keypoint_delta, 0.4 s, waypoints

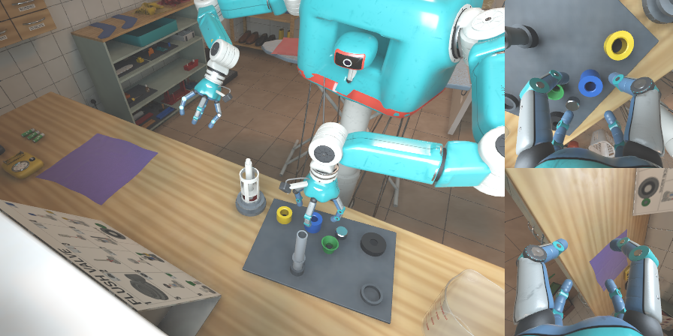R -195 529 787, -46 79 -41, -88 -44 16, 81, tips 0 -48 123, 47 0 123, 0 47 123, -47 0 123. L 142 595 460, 0 100 -1, -84 0 54, 76, tips 0 45 123, 45 0 123, 0 -45 123, -45 0 123. Camera 677, -2 69 72, 100 3 0

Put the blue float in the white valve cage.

R500499499497500502505504500t500500500i500500500m500500500r500500500 L499515502505499495492500503t500496500i496500500m500504500r505500500
